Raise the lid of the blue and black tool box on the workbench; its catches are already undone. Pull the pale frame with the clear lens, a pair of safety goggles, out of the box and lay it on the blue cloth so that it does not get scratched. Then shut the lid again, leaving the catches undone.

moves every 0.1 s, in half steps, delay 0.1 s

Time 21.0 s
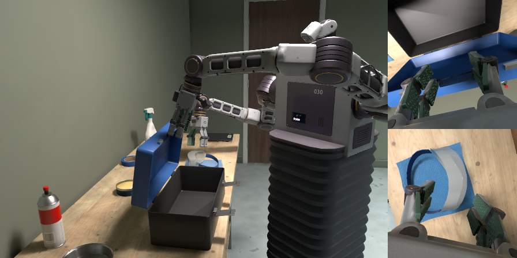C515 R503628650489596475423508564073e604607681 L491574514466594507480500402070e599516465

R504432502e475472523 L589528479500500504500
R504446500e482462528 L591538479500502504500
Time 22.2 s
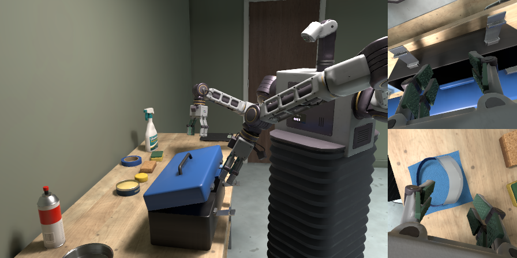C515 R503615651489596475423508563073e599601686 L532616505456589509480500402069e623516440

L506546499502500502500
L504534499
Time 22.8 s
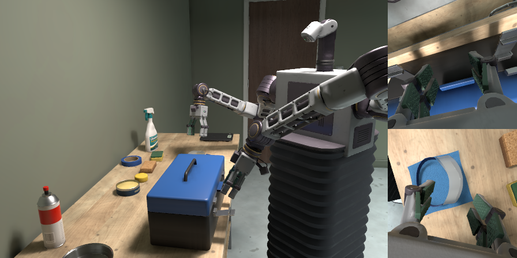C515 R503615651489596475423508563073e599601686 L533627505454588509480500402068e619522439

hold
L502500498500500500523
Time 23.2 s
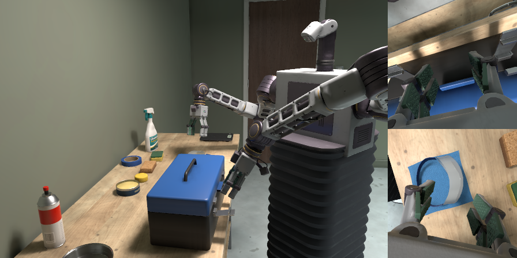C515 R503615651489596475423508563073e599601686 L533627505454588509481500402073e619522439

hold
hold
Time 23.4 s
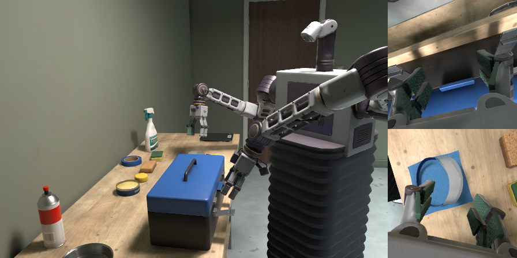C515 R503615651489596475423508563073e599601686 L533627505454588509480500402092e619522439

R504496500 L508480499
L516454498
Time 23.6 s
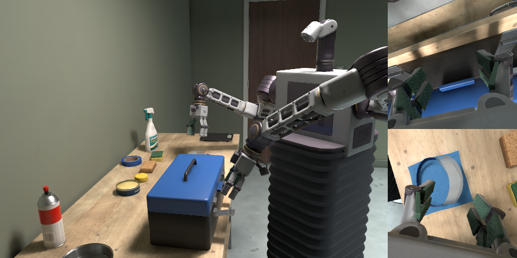C515 R503615651489596475423508563073e599601686 L533627505454588509480500402091e619522439

L525426495
L531406494e555450495
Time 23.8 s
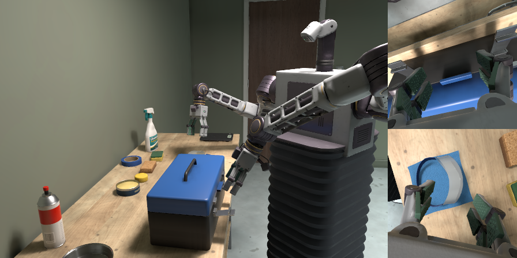C515 R503615651489596475423508563073e599601686 L535621505454588509480500402091e622520439

L533398492e563450496
L533398492e563460492
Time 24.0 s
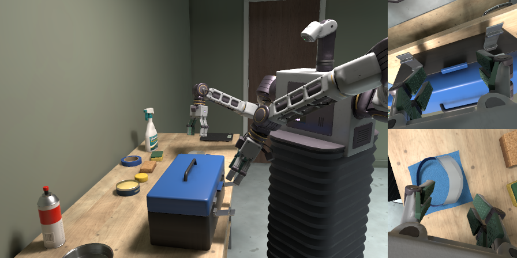C515 R503615651489596475423508563073e599601686 L538611504453588509481500402091e628515438

L531408492e558472491
L525424493e545480494
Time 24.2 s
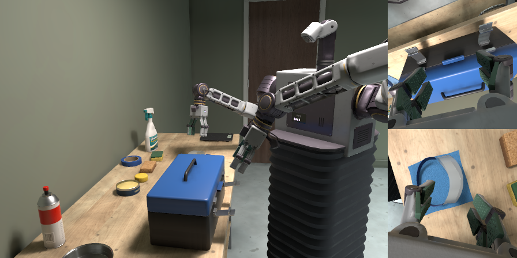C515 R503615651489596475423508563073e599601686 L541600503453588509481500402091e636510437

L517454496
hold
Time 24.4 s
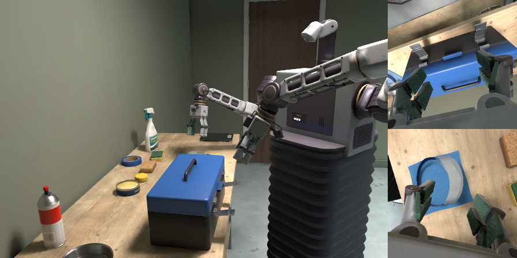C515 R503615651489596475423508563073e599601686 L543593503453588509481500402091e641508436

hold
L502498500
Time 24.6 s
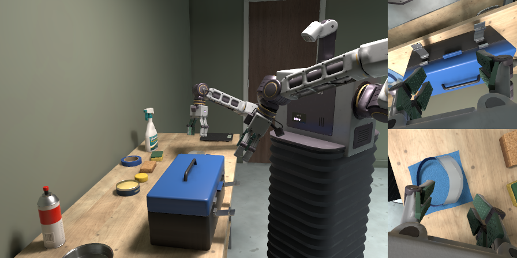C515 R503615651489596475423508563073e599601686 L544592503454588509480500402091e643507436

hold
hold
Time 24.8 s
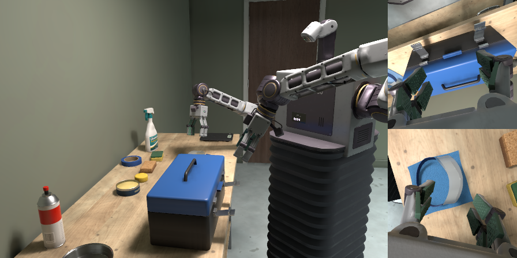C515 R503615651489596475423508563073e599601686 L543592503454588509481500402091e642508436

hold
L504496500
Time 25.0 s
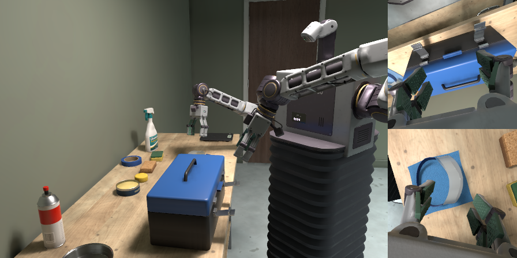C515 R503615651489596475423508563073e599601686 L544592503454588509481500402092e642507436

hold
hold
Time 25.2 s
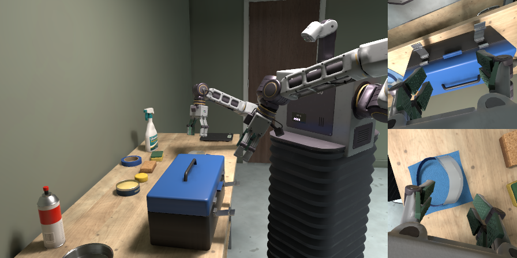C515 R503615651489596475423508563073e599601686 L544592503454588509481500402091e642507436

hold
hold
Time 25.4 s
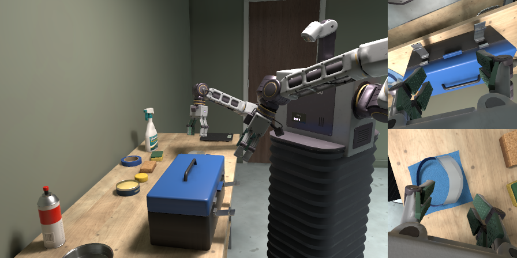C515 R503615651489596475423508563073e599601686 L544592503454588509481500402091e642507436

hold
hold
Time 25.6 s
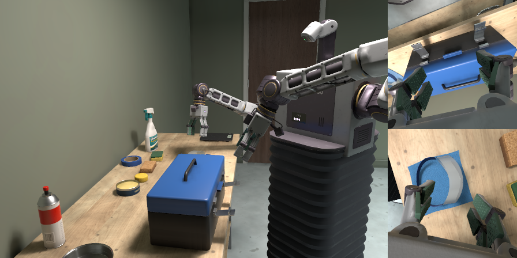C515 R503615651489596475423508563073e599601686 L544592503454588509480500402091e642507436

hold
hold
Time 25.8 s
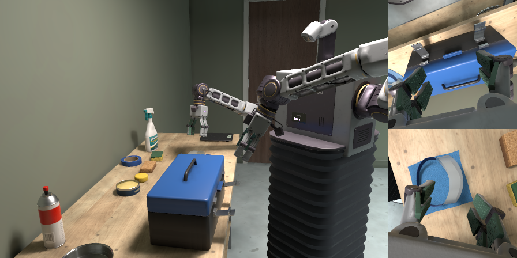C515 R503615651489596475423508563073e599601686 L544592503454588509480500402091e642507436

hold
hold
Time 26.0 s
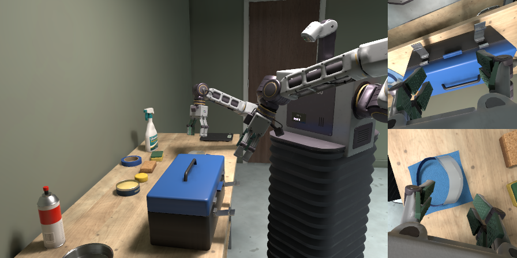C515 R503615651489596475423508563073e599601686 L544592503454588509480500402091e642507436

hold
hold
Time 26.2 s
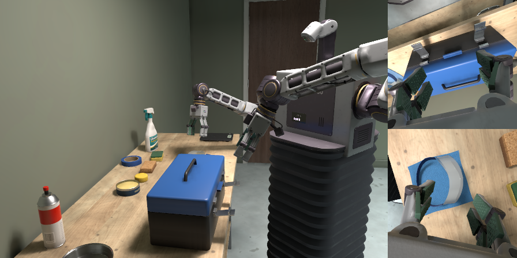C515 R503615651489596475423508563073e599601686 L544592503454588509480500402091e642507436

hold
hold
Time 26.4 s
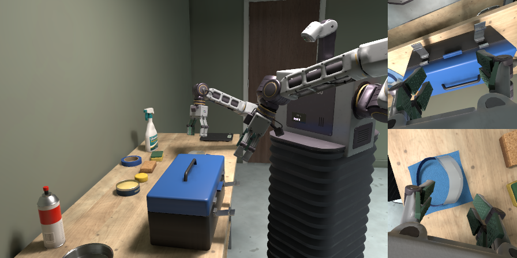C515 R503615651489596475423508563073e599601686 L544592503454588509480500402091e642507436

hold
hold
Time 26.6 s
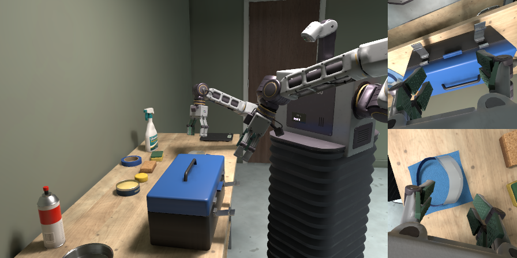C515 R503615651489596475423508563073e599601686 L544592503454588509480500402091e642507436

done
